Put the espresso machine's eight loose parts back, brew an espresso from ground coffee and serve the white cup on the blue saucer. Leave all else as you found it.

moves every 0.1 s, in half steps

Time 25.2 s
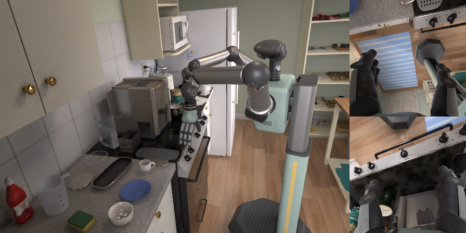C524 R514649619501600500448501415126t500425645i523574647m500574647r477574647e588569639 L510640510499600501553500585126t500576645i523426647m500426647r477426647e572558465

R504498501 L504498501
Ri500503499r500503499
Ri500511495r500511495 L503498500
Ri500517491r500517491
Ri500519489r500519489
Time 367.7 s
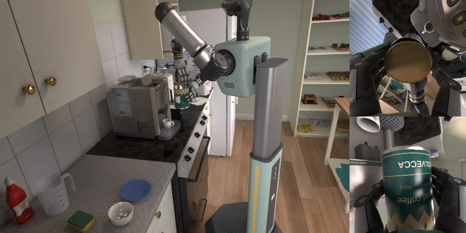C524 R502630619432541439567500426092t500445645i523553647m500555646r477553647e608565701 L502603622506599487459514590101t500561646i523447647m500442647r477447647e490500559

L486512501487500494500
L497514497496500499500
L501512493
L504508490
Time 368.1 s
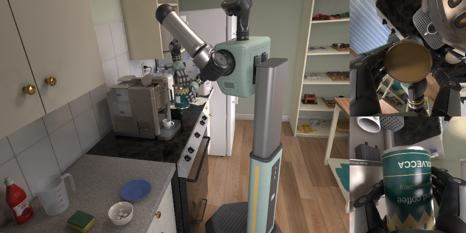C524 R503630619432541439567500426092t500445645i523553647m500555646r477553647e608565701 L501606622507598483459519589101t500561646i523447647m500442647r477447647e490502563

L505504488
L505502488
L506498484
L507498483
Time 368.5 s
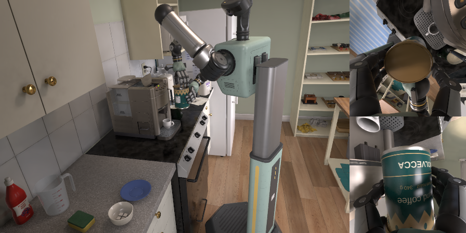C524 R503630619432541439567500426092t500445645i523554647m500555646r477553647e608565701 L502607620507598483459518589101t500561645i523447647m500443647r477447647e489502562

L509502484507500504500
L506506487516500506500
L505508488517500507500
L504508490517500507500t500463499i500516500m500521501r500516500
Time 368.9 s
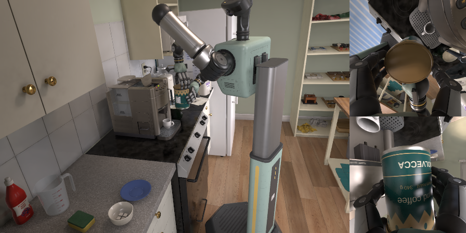C524 R503630618432541439567501426092t500445645i523554647m500555646r477553647e608565701 L503608619502600494458506590101t500562645i523448647m500443646r477448647e487501556

L502508491513502506500
L501508496510502506500e498498490
L500508500506500502500
L500508503
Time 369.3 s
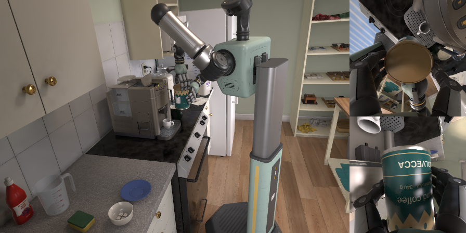C524 R503631619432541439567501426092t500445645i523554647m500555646r477553647e608565701 L502609619500600501458499591101t500561645i523447647m500443646r477448647e486501553

L500508500500500500500
hold
hold
hold
L501496496
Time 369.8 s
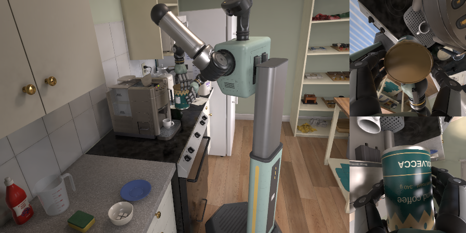C524 R503631619432541439567500426092t500445645i523554647m500555646r477553647e608565701 L502609620499600501458499591101t500561645i523447647m500443646r477447647e485501553

L501486496
L503480497
L503476497
L504474498
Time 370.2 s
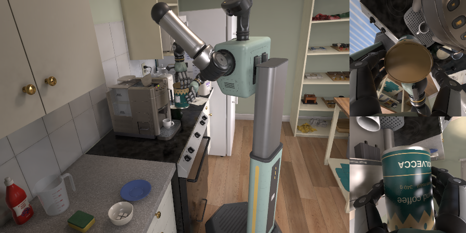C524 R502629619432540439567500426092t500445645i523554647m500555646r477553647e608565701 L502606619499600501458499591101t500561645i523447647m500443647r477447647e486499551

L507476501500502500500
L519484506499514499500
L529492510497524497500
L520496507497518497500
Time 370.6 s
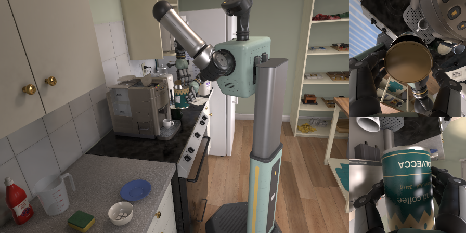C524 R502630619432541439567500426092t500445645i523554647m500555646r477553647e608565701 L506601621500600500467500594101t500561645i523447647m500443647r477447647e489498552

hold
L503498497
hold
L498500496
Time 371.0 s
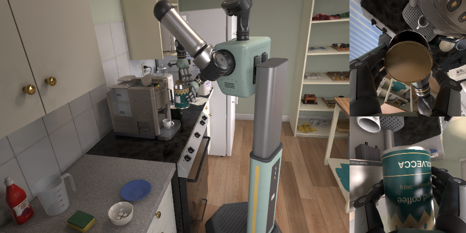C524 R503630619432541439567500426092t500445645i523554647m500555646r477553647e608565701 L507601621501600499470501595101t500561645i523447647m500443647r477447647e489498553

L490502499491500498500e510500522
L483506501480500496500
L479508503476500494500
L480510504478498494500
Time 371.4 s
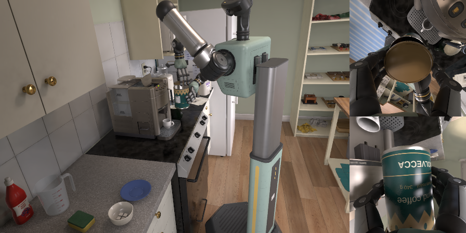C524 R503630619432541439567500426092t500445645i523554647m500555646r477553647e608565701 L503603622504599487470513595101t500561645i523447647m500443647r477447647e492498560

L487512499487498497500
L497516495
L499514492
L502508491
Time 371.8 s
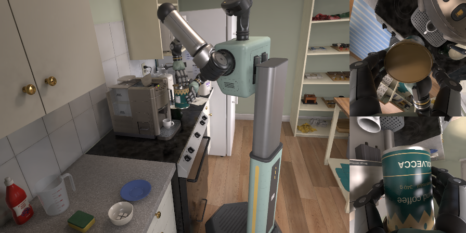C524 R503630619432541439567500426092t500445645i523554647m500555646r477553647e608565701 L502606622506598481470520593101t500561645i523447647m500443647r477447647e492501564

L504502490
L505500488
L506498484
L506498481501500501500
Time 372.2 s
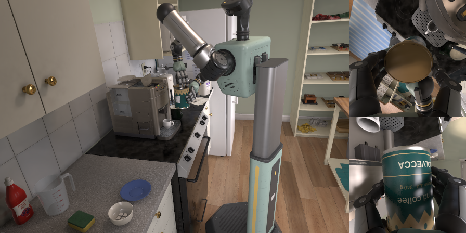C524 R503630619432541439567500426092t500445645i523554647m500555646r477553647e608565701 L502606620505598482470519593101t500561645i523447647m500443647r477447647e491500563

L505502483507500504500
L505506486514502505500
L503508487517502505500
L502508489517500505500
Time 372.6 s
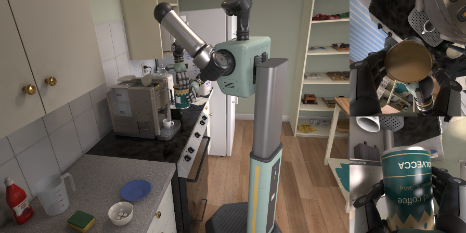C524 R503630618432541439567501426092t500445645i523554646m500555646r477553647e608565701 L503607618502600491470509595101t500562645i523447647m500443647r477448647e488500557

L502508491514500505500
L502508494512500505500
L503508500
L501508501503500500500
